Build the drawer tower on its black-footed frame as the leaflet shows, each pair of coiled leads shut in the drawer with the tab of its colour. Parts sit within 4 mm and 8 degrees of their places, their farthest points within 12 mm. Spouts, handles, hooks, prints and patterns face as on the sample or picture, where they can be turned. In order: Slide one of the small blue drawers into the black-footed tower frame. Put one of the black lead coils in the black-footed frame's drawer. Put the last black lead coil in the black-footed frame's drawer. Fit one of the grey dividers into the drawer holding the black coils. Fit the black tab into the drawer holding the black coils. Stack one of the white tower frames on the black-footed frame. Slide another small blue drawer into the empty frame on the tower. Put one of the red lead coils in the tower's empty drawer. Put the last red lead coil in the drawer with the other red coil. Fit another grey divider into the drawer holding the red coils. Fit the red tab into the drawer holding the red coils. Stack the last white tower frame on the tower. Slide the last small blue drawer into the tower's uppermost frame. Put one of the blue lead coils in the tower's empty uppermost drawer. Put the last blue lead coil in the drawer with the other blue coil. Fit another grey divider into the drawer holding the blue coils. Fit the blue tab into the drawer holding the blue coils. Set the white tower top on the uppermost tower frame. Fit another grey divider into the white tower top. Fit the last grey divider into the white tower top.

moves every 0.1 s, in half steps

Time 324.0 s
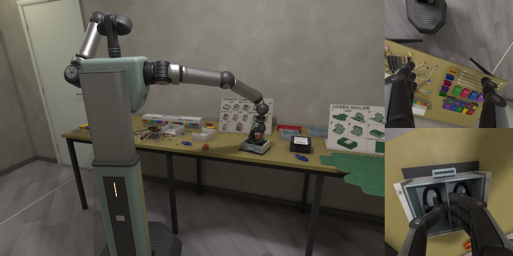C519 R599652608489599511423484562000t500492644i523507646m500507646r477508646e544544572 L328581656500600500401500511126t500576645i523426647m500426647r477426647e367457613

Rt500499500i500499500m500499500r500499500
R496498498i500501500m500501500r500501500
Rt500499500
Ri500501500m500501500r500501500
R497496497t500499500
R497486497t500495500i500505500m500505500r500505500
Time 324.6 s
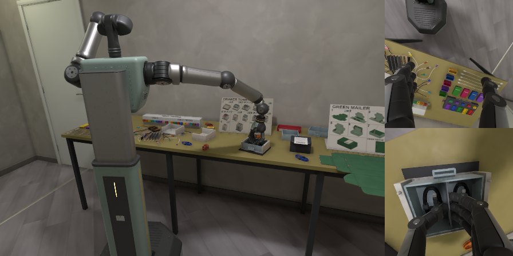C519 R599652608489599511423484562002t500490644i523509647m500509647r477510646e544544572 L328581656500600500401500511126t500576645i523426647m500426647r477426647e367457613

R496476498t500492500i500507500m500506500r500506500
R493464495497500497500
R489458491494500493500
R483460484491498490500
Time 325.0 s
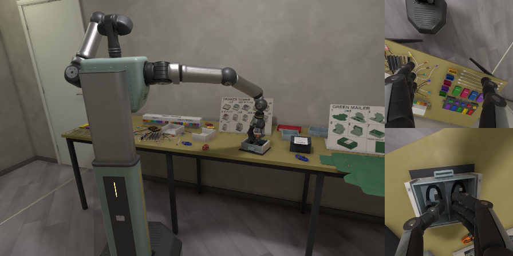C519 R598645607492599509423489562014t500483644i523515647m500515647r477515646e545539567 L328581656500600500401500511126t500576645i523426647m500426647r477426647e367457613

R480466481489498485500
R481474483488498487500
R486482488491500490500
R492490494
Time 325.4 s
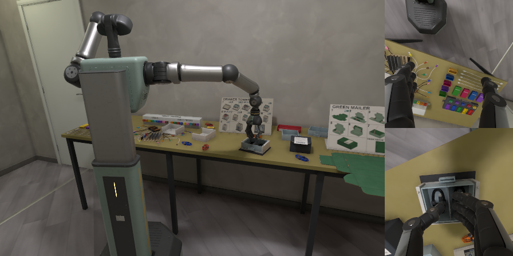C519 R595640604502600501422500562015t500482644i523516647m500515647r477516646e546534557 L328581656500600500401500511126t500576645i523426647m500426647r477426647e367457613

hold
hold
hold
hold
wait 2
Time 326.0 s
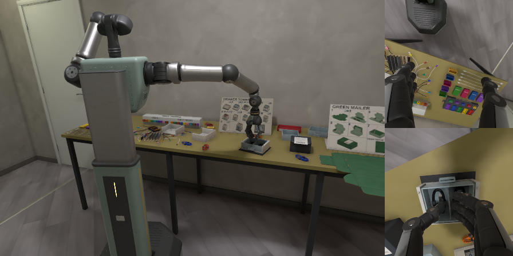C519 R595640603501600501422500562015t500482644i523516647m500515647r477516646e546534557 L328581656500600500401500511126t500576645i523426647m500426647r477426647e367457613

Rt500497502i500504501m500503501r500504502
Rt500483506i500518504m500517505r500518504
Rt500467506i500558499m500538505r500558499
Rt500452501i500569491m500549500r500568491
Rt500456496i500558484m500542495r500558484
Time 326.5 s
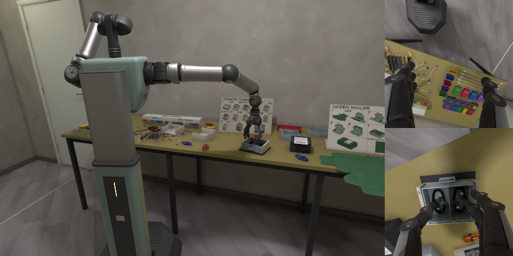C519 R595640603501600501422500562076t500455651i523564650m500549652r477564650e546534557 L328581656500600500401500511126t500576645i523426647m500426647r477426647e367457613

Rt500469494
Ri500515490r500514492
Ri500512491r500511492
Ri500509493r500509493
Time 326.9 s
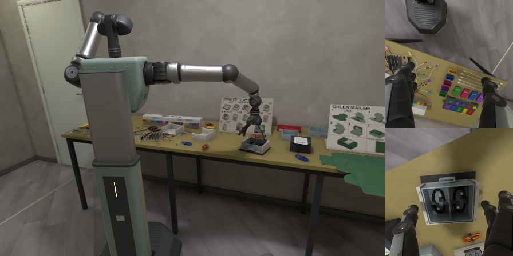C519 R595640604501600501422500562126t500426646i523597634m500573647r477597634e546534557 L328581656500600500401500511126t500576645i523426647m500426647r477426647e367457613

R488496502500498500500t500502499m500497500
R473492508t500506499m500493500
R450490516500496500500t500509499m500490500
R425486525502494501500t500510499m500490499
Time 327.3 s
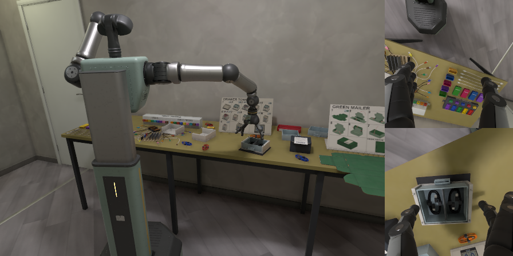C519 R590639606501600501421500561117t500431645i523602630m500566647r477602629e546533554 L328581656500600500401500511126t500576645i523426647m500426647r477426647e367457613

R409484532502494501500t500509500m500490500
R402484533501494503500t500508500m500490500
R399484534501492503500t500507500m500489500
R399484536501492503500t500506500m500489500
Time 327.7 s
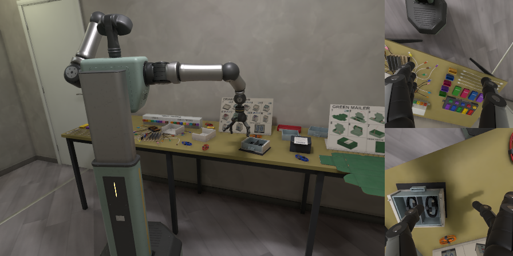C519 R570636613500600502418499557094t500441645i523602629m500553647r477603629e545531550 L328581656500600500401500511126t500576645i523426647m500426647r477426647e367457613

R401484535501492503500t500507500m500489500
R401484535501492503500t500507500m500489500
R399486534500494500500t500508500m500488500
R399490534500494500500t500509500m500488500
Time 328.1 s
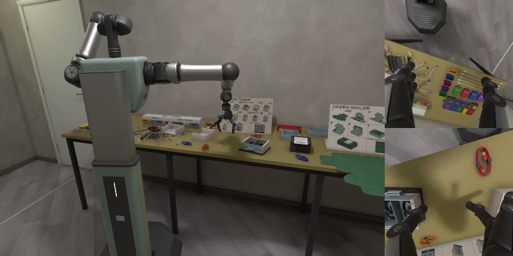C519 R548633621500600502415499552074t500448645i523602629m500540647r477603629e546531552 L328581656500600500401500511126t500576645i523426647m500426647r477426647e367457613

R401494535501494503500t500509500m500488500
R399496534501492503500t500509500m500488500
R399500534501492503500t500509500m500488500
R399502536501492503500t500509500m500488500e497506566 Le500500500
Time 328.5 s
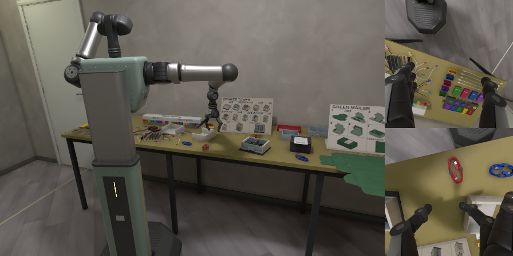C519 R527633629499600503412498548050t500458646i523602629m500526647r477603629e546534562 L328581656500600500401500511126t500576645i523426647m500426647r477426647e367457613

R399504534501492503500t500510500m500488500e494502573
R400502537501492503500t500511500m500494500
R400506532499492502500t500512499m500494499
R399506534499492502500t500512499
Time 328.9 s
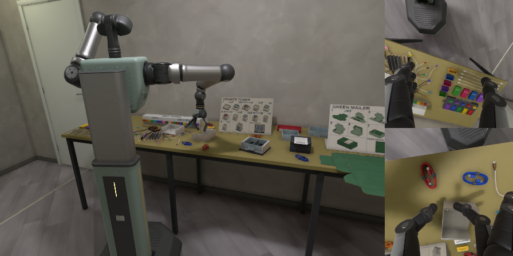C519 R506634637497600503409496542029t500469646i523602629m500516647r477603629e544535578 L328581656500600500401500511126t500576645i523426647m500426647r477426647e367458613

R399508534501494503500t500512500m500497500
R401508535501494503500t500512500
R399506534501492503500t500503499m500495498
R399506534502492501500t500510496i500498502m500483493r500497502e452514591
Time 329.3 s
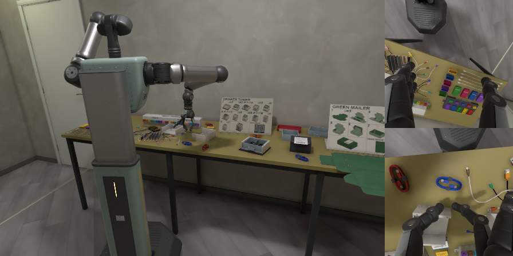C519 R484636645496600503407495537014t500481645i523602629m500512646r477603629e537538597 L328581656500600500401500511126t500576645i523426647m500426647r477426647e367457613

R401508535502492501500t500503500i500500499m500501500r500500499e446512588
R401506535501492503500t500502500m500501501r500501499e442512582
R399506534501492503500t500507498i500499501m500494498r500498502
R399506534501494503500t500500501i500503497m500505502r500501499
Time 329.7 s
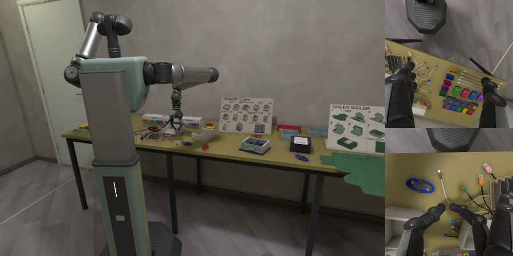C519 R463638654495600503405494532004t500485644i523599632m500507645r477602630e524541615 L328581656500600500401500511126t500576645i523426647m500426647r477426647e368457613

R402508533502494501500t500501500i500503497m500501500r500500501
R402506533502492501500t500498502i500504496m500508503r500502498
R402506533501492503500e418508562
R399508534501492503500i500504496
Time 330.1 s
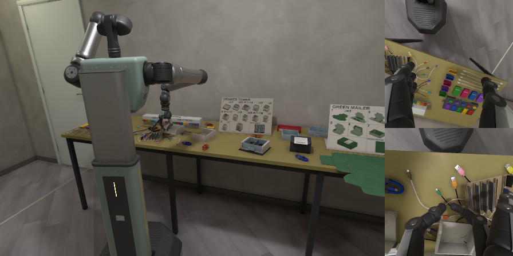C519 R442640661494600503404493527008t500485645i523599632m500511646r477602629e508544629 L328582656500600500401500511126t500576645i523426647m500426647r477426647e368457613

R400508537502492501500
R404506534502494501500
R402506533501492503500
R402508533501490503500
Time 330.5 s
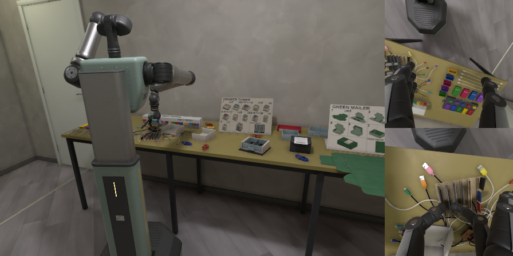C519 R420642670493600503403492521009t500485645i523599633m500512647r477603629e488547639 L328582656500600500401500511126t500576645i523426647m500426647r477426647e368457613

R406514533501492503500
R412524531501492503500
R434532523502494501500e423514509
R463534511502496501500e452516502
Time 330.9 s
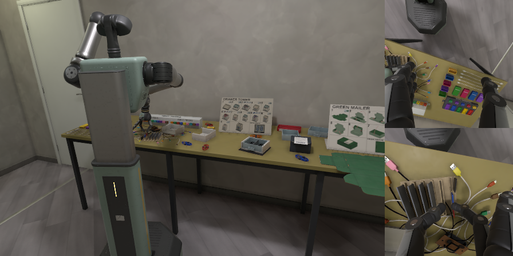C519 R402647676492600502402491515009t500485645i523599633m500512647r477603629e469550643 L328582656500600500401500511126t500576645i523426647m500426647r477426647e368457613

R486526503e477514499
R500512500
hold
hold
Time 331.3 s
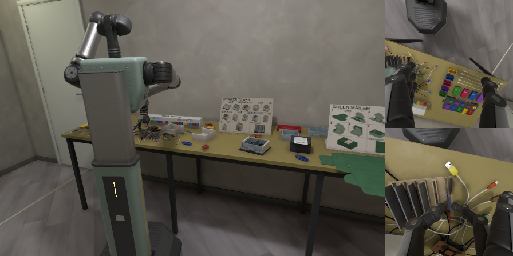C519 R400651677491600503401491515009t500485645i523599633m500512647r477603629e466552643 L328582656500600500401500511126t500576645i523426647m500426647r477426647e368457613

hold
hold
hold
hold
R503500497
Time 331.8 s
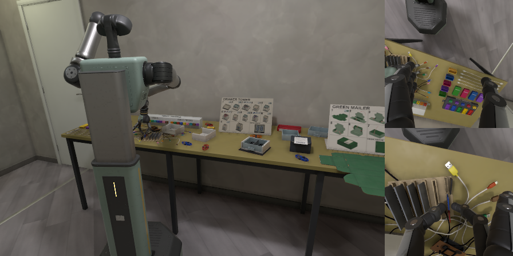C519 R400651677491600503402491515009t500485645i523599633m500512647r477603629e466552643 L328582656500600500401500511126t500576645i523426647m500426647r477426647e367457613

R504500495
hold
hold
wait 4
R501504503501500498500
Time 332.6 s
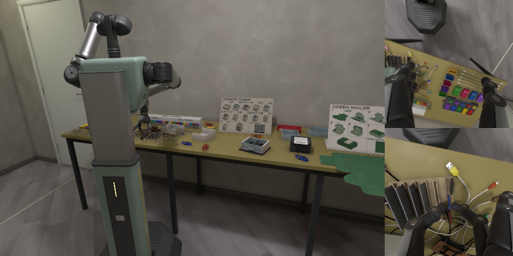C519 R400651677491600503402491515009t500485645i523599633m500512647r477603629e467552643 L328582656500600500401500511126t500576645i523426647m500426647r477426647e367457613

R498510506
R497514503499502497500
R499516502
R500518500
